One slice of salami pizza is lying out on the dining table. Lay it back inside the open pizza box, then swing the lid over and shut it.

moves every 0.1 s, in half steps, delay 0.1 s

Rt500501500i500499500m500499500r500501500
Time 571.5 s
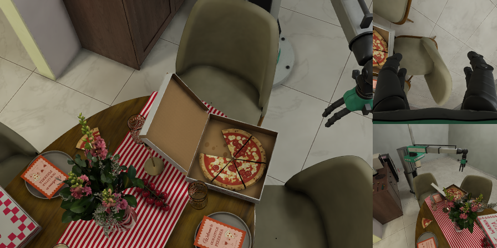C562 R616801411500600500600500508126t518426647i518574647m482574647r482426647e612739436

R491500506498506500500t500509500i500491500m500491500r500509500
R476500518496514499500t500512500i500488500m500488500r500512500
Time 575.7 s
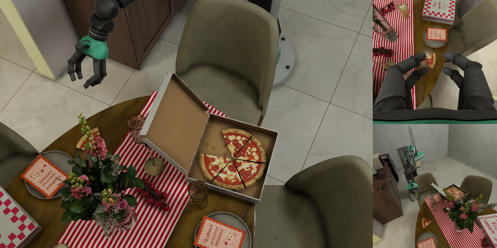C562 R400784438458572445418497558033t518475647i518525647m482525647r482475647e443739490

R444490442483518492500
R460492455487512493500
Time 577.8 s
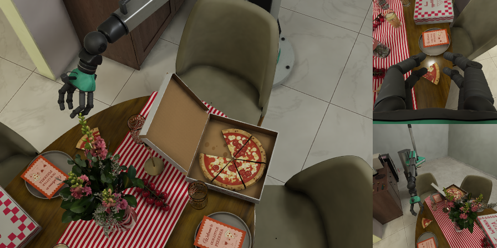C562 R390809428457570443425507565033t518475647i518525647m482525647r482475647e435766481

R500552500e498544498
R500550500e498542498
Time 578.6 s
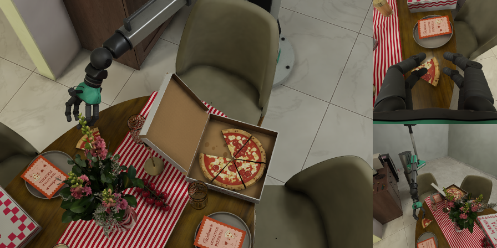C562 R390829428457570443425507565033t518475647i518525647m482525647r482475647e434786481

R500550500e500542500
R500544500e502544500
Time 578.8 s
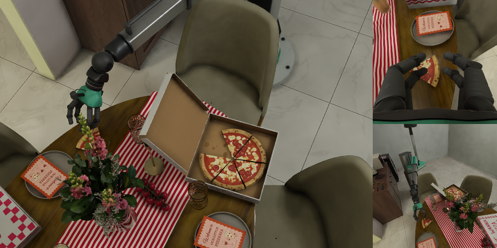C562 R390834428457570443425507565033t518475647i518525647m482525647r482475647e434791481

R500536500e503540505
R500524500e502528502
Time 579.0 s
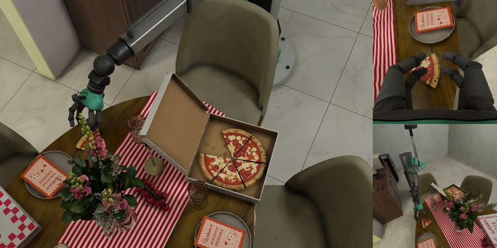C562 R390838428456569442425507565033t518475647i518525647m482525647r482475647e435796481

R498510500
hold
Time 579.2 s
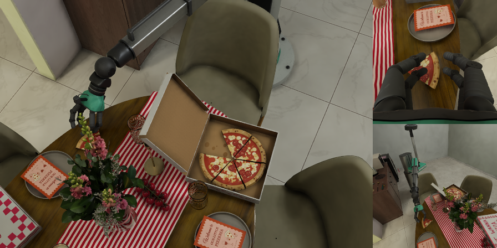C562 R390840428456569442425507565033t518475647i518525647m482525647r482475647e435797481

hold
hold
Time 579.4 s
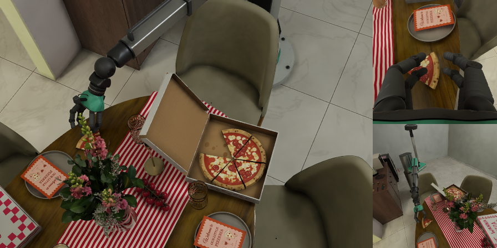C562 R390839428456569442425507565033t518475647i518525647m482525647r482475647e435797481

R500502500500502498500
R495508497503502496500
R489516492507500493500
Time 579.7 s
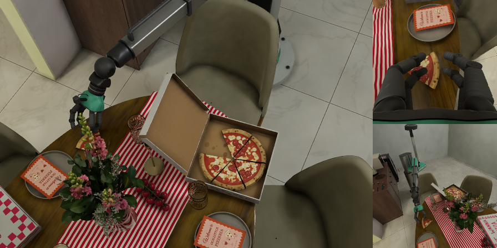C562 R390840428456569443425507566033t518475647i518525647m482525647r482475647e434797480

R486526489513500488500
R486532489517502485500
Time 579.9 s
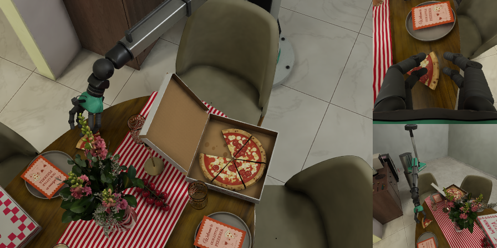C562 R389842427459573445425507566033t518475647i518525647m482525647r482475647e431797477

R489530492517500485500
R495526495515498487500
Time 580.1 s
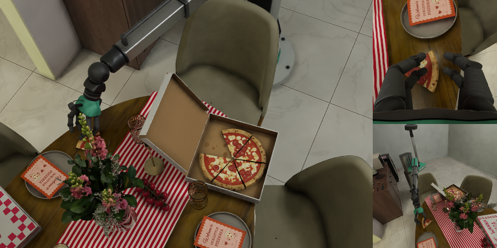C562 R387845425463579451426507567033t518475647i518525647m482525647r482475647e427797473

R498518498511500488500
R500514498508500491500
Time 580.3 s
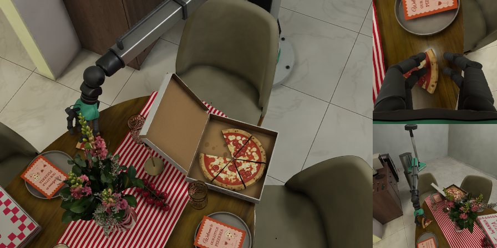C562 R387848425467583455426507567033t518475647i518525647m482525647r482475647e425797471

R500510500507498495500
R498508500505498497500
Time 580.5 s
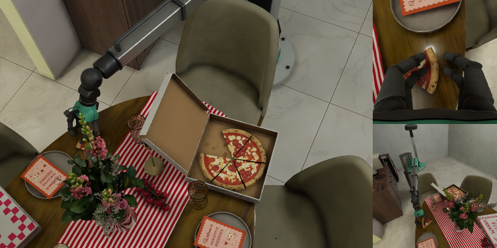C562 R387849425469585457426507567033t518475647i518525647m482525647r482475647e423797469

R500506500503500496500
hold
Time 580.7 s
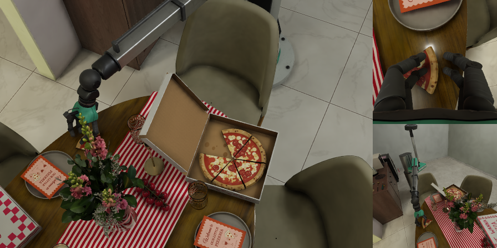C562 R387850425471586458426507567033t518475647i518525647m482525647r482475646e423797469

hold
Rt500504500i500496500m500496500r500504500
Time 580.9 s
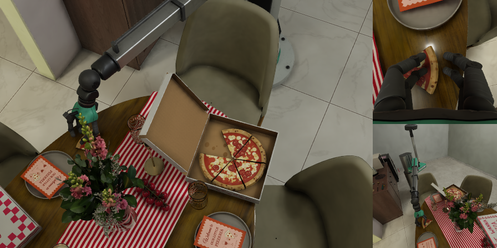C562 R387850425471586458426508567033t518475647i518525647m482525647r482475646e422797469

Rt500505500i500495500m500495500
Rt500505500i500495500r500504500
R498500500t500505500i500495500m500495500r500504500
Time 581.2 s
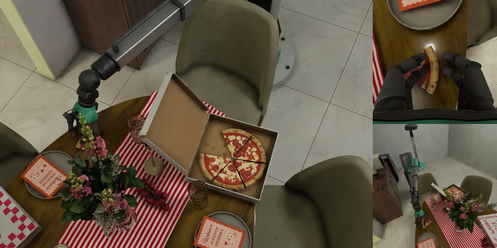C562 R387850425471586458426508567026t518479647i518522647m482522647r482476646e423797469

Rt500505500i500495500m500495500r500505500
Rt500505500i500495500m500495500
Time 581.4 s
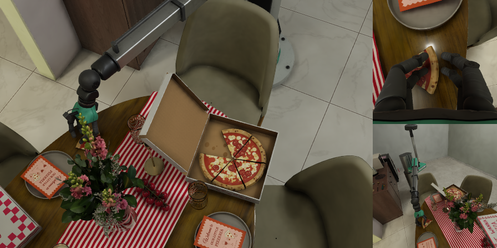C562 R387850425471586458426508567021t518482647i518519647m482519647r482477646e422797469

Rt500505500i500495500m500495500r500505500
Rt500505500i500495500m500495500r500505500
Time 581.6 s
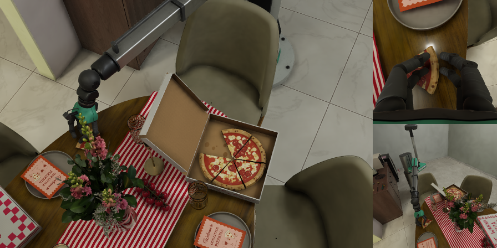C562 R387850425471586458426508567015t518485647i518516647m482517647r482478647e422797469

Rt500505500i500495500m500495500r500505500
Rt500505500i500495500m500494500r500501500
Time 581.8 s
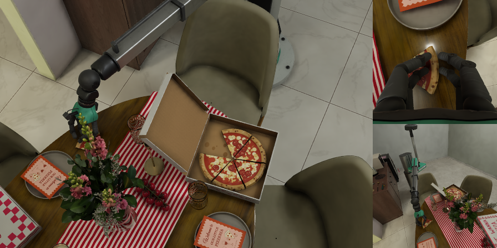C562 R387850425471586458426508567009t518488647i518514647m482515647r482478647e422797469

Rt500505500i500495500m500494499
Rt500505500i500495500m500493499
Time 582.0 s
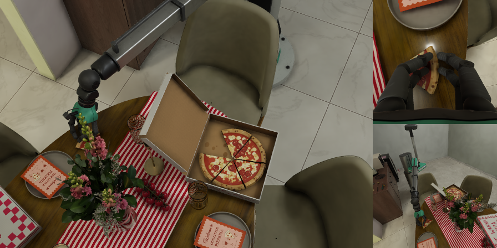C562 R387850425471586458426508567005t518490647i518511647m482514647r482478647e422797469

Rt500505500i500495500m500493499
Rt500505500i500495500m500493499
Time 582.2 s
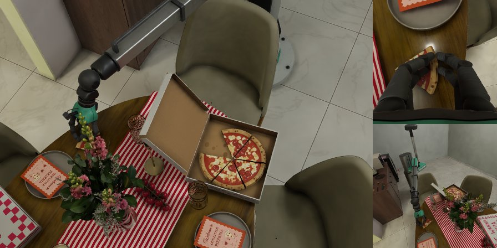C562 R387850425471586458426508567000t518493647i518509647m482512647r482477647e422797469

Rt500506499i500494499m500493499
Rt500505499i500493499m500492499
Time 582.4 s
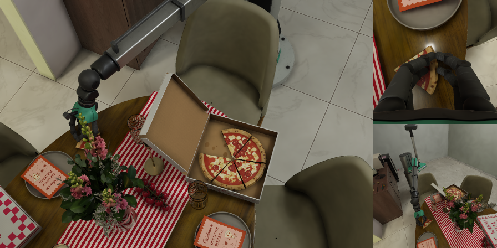C562 R387850425471586458426508567000t518495648i518508648m482510648r482477647e422797469

Ri500492499m500492499
R500502498502500500500t500505498i500492497m500493497r500506499
Rt500514493i500481490m500482491r500518494
